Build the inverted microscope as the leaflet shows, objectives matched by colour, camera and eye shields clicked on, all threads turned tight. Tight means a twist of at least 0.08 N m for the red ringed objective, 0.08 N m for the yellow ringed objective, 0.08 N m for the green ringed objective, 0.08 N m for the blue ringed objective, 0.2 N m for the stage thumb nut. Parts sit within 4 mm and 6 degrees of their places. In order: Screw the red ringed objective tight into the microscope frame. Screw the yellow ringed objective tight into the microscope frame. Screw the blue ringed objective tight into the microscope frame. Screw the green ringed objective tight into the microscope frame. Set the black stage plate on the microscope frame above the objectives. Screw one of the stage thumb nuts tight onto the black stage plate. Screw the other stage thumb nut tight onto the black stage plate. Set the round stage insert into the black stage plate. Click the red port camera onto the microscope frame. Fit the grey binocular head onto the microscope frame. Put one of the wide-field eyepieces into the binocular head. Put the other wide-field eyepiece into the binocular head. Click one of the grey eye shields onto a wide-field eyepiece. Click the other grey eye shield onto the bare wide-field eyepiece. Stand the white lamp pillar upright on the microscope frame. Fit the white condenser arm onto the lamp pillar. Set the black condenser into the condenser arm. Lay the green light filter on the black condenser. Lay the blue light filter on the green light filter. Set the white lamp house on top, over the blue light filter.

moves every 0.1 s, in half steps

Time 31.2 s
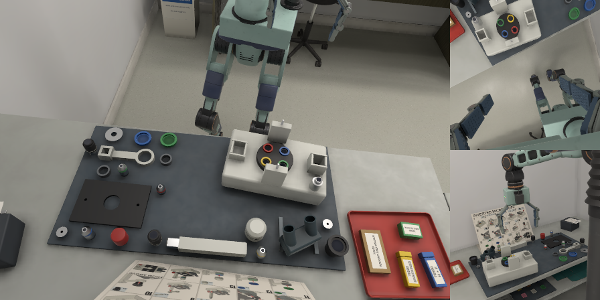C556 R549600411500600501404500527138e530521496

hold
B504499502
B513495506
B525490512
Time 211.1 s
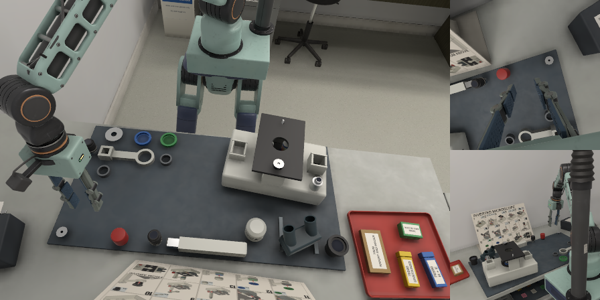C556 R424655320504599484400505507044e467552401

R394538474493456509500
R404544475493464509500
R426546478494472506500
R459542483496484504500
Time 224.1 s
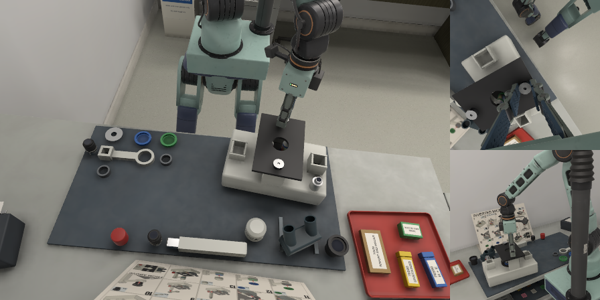C556 R546642380500600501547500588025e510522441

hold
hold
R500500502500498500510
R500500502500500500507
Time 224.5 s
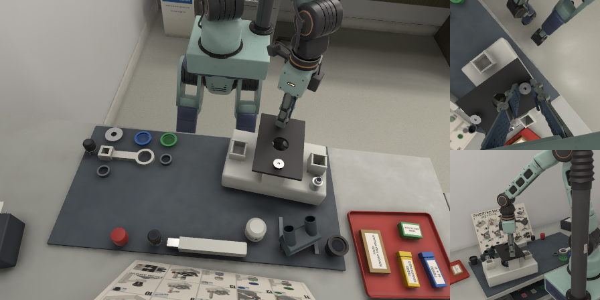C556 R546643380500600501551500586026e510522441

R500500500500500500500
R500500498
R500500498500492500500
R500500500500452500500
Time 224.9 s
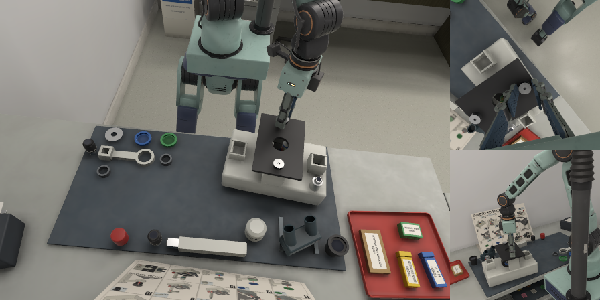C556 R546643380500600501550499586033e510522441

R500500500500408500500
R500500500500390500500
R500500500500386500500
R500500500500384500500
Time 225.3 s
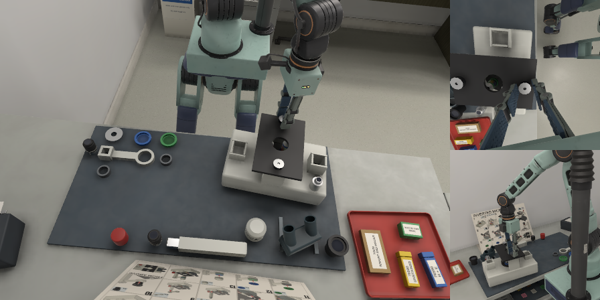C556 R546643380500600501475499597033e509522441

R500500500500384500500
R500500500500388500500
R500500500500384500500
R500500500500386500500
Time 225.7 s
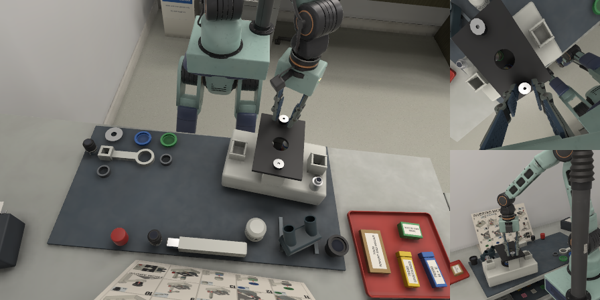C556 R546642380500600501410499543033e509522441

R500500500500386500500
R500500500500386500500
R500500500500384502500e489502491
R500500500500384502500
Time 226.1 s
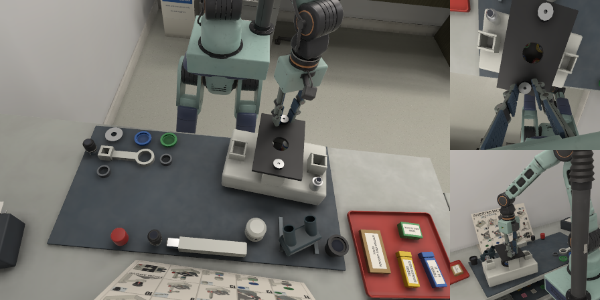C556 R546643380499600501409499458033e507522440

R500500500502386500500
R500500502502386500500
R500500500500386500500
R500500500500386500500
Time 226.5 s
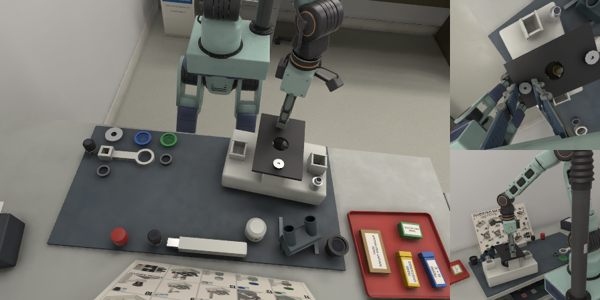C556 R546642380499600501473501404033e506522439

R500500500500384500500
R500500500500386500500
R500500500500384500500
R500500500500384500500
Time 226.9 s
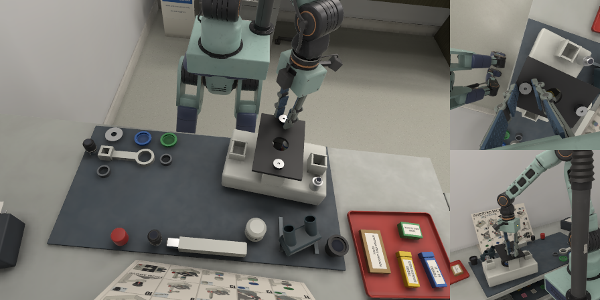C556 R546642380499600501547501412033e504522438

R500500500500384500500
R500500500500386500500
R500500500500394500487
R500500500500434500500
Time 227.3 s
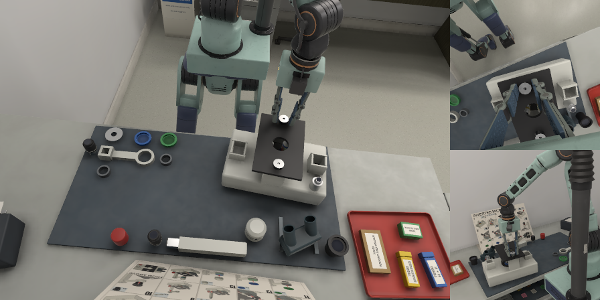C556 R546642380499600500599501488033e503522437

hold
hold
R500500500500500500500
hold
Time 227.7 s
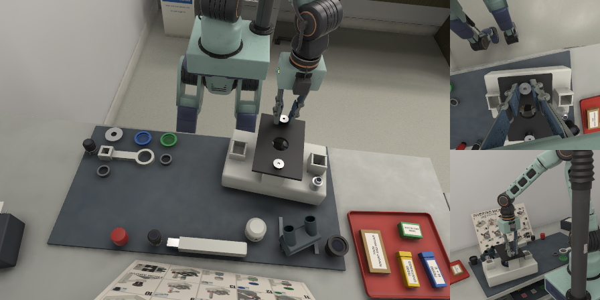C556 R546642380499600500600501498026e502522437

R500500500500508500490
R500500500500548500500
R500500500500592500500
R500500500500612500500
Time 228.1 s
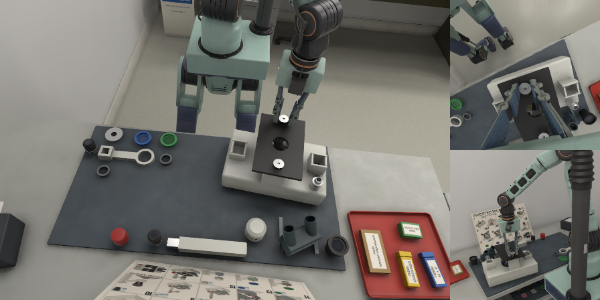C556 R546642380499600500593501463026e503522438

R498500500500612500500
R498500500500616500500
R498500500500614500500
R498500500500614500500
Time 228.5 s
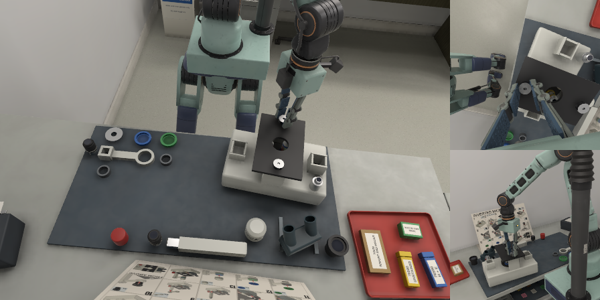C556 R546643380499600501542501409026e505522439

R498502500500614500500
R498502500500614500500
R498502502500616500500
R498502502500614500500
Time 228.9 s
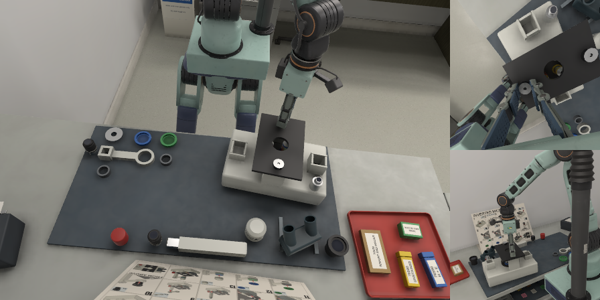C556 R546643380499600501449501414026e507522439

R498502502500616500500
R498502502500616500500
R498502502500614500500
R500502502500614500500
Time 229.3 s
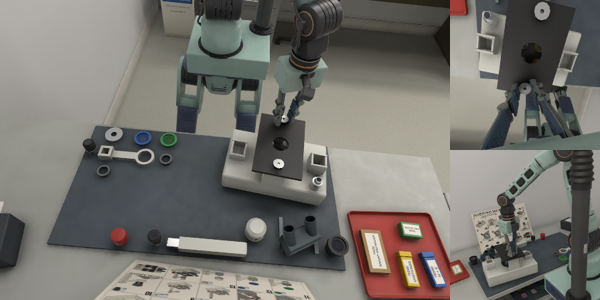C556 R546643380500600501401500484026e508522440

R500502502500616500500
R500502502500614500500
R500502502502616500500
R500502502502614500500
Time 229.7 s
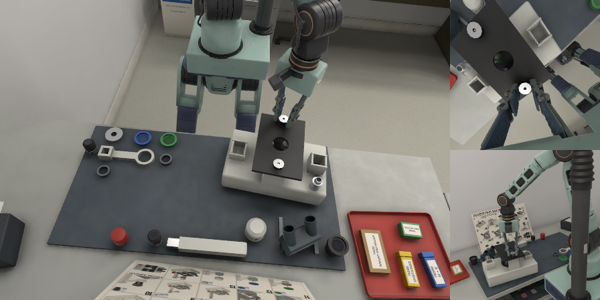C556 R546643380500600501425499566026e509522441

R500502502500614500500
R500502502500612500500
R500502502500614500500
R500502502500614500500
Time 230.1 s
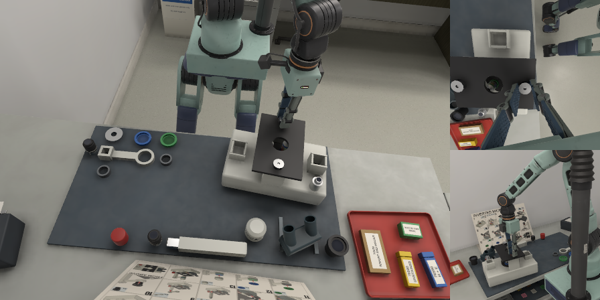C556 R546643380500600501501499600026e509522441

R500502502500606500500
R500502500500566500500
hold
hold
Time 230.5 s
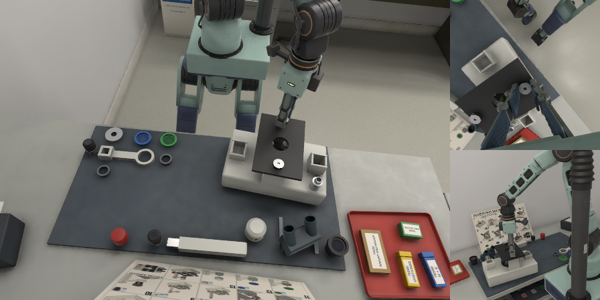C556 R546643380500600501550500586026e510522442

R500502500500500500500
hold
hold
R500502500500498500510
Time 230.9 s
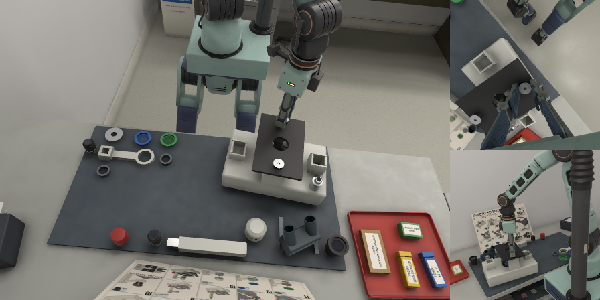C556 R546643380500600500551500586026e510522442

R500502500500498500507
hold
hold
R500498500500492500500
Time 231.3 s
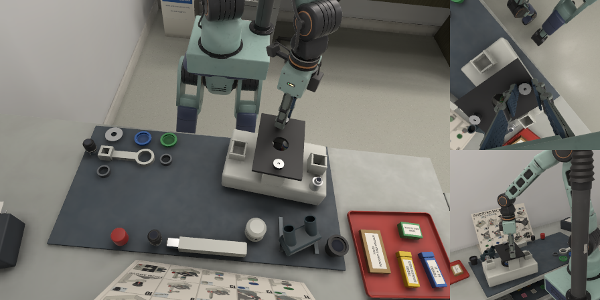C556 R545643380500600500551500586033e510522441

R500498500500452500500
R502500500500410500500
R500500500500392500500
R500500500500386500500
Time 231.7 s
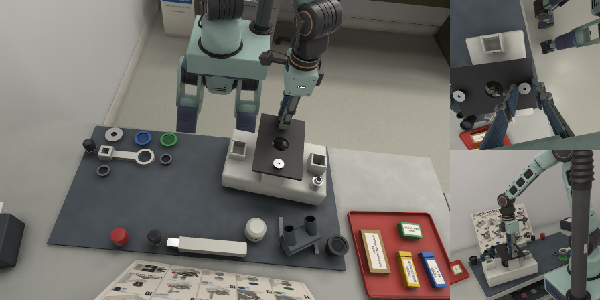C556 R546643380500600501496499600033e510522441

R500500500500386500500
R500500500500386500500
R500500498500384500500
R500500500500386500500
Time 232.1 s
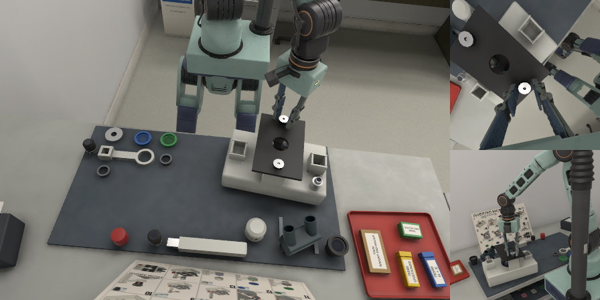C556 R546643380500600501421499562033e509522441

R500500500500384500500
R500500500500386502500
R500500500500384502500e489502491
R500502500502386500500
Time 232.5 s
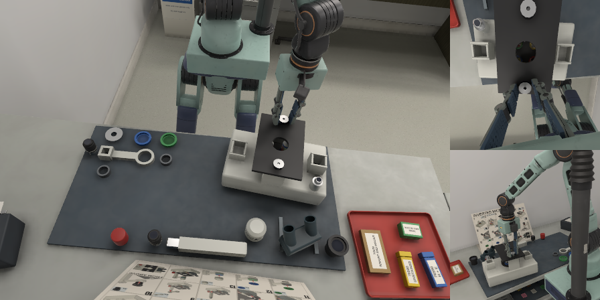C556 R546643380499600501401499490033e508522440

R498500500502386500500
R500500500500386500500
R500500500500386500500
R500500500500388500500
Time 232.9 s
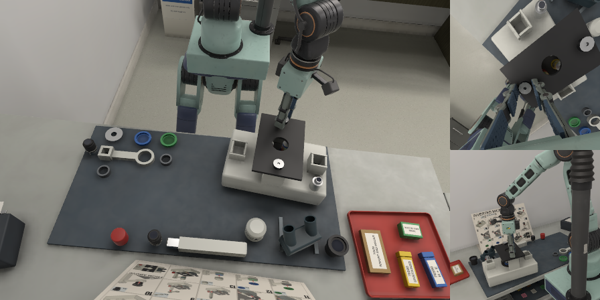C556 R546643380499600501454500411033e506522439

R500500500500388500500
R500500502500386500500
R500500500500386500500
R500500500500386500500
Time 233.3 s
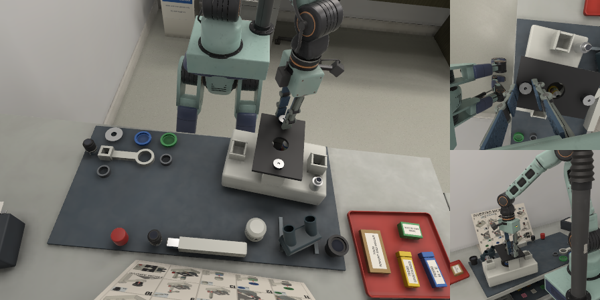C556 R546643380499600501537501407033e505522438

R500500500500384500500
R500500500500384500500
R500500500500386500500
R500500500500394500487
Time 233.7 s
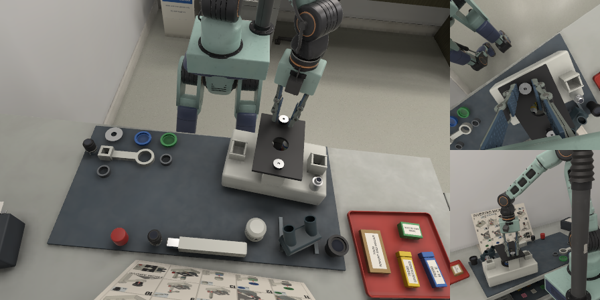C556 R546643380499600500595501470033e503522437

R500500500500434500500
R500500500500478500500
hold
hold
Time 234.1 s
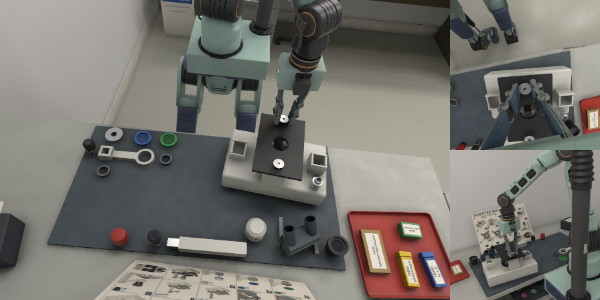C556 R546643380499600500600501499025e502523437

R500500500500500500493
R500500500500508500504
R500500500500548500500
R500500500500592500500
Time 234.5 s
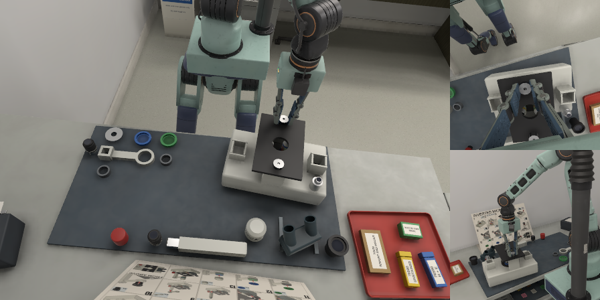C556 R546643380499600500600501491024e503522437

R500500500500610500500
R498500500500614500500
R498500500500612500500
R498500500500614500500
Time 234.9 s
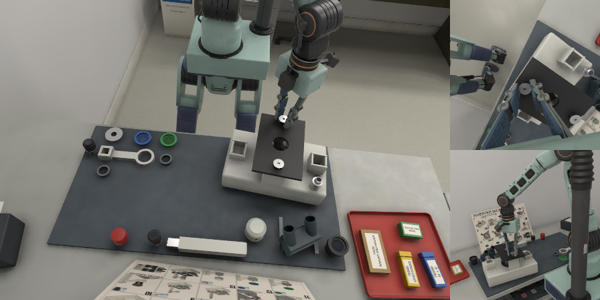C556 R546643380499600501561501421024e505522438

R498500500500616500500
R498500500500614500500
R498500500500612500500
R498500502500612500500
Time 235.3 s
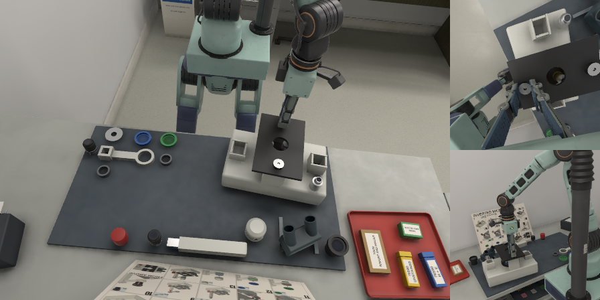C556 R546643380499600501478501402024e506522439

R498500502500612500500
R498500502500614500500
R498500502500616500500
R498500502500614500500
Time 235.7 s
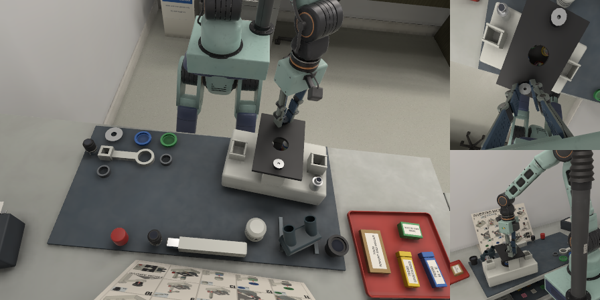C556 R546643379500600501407500464024e508522440

R498500502500612500500
R500500502500612500500
R500500502500614500500
R500500502500614500500
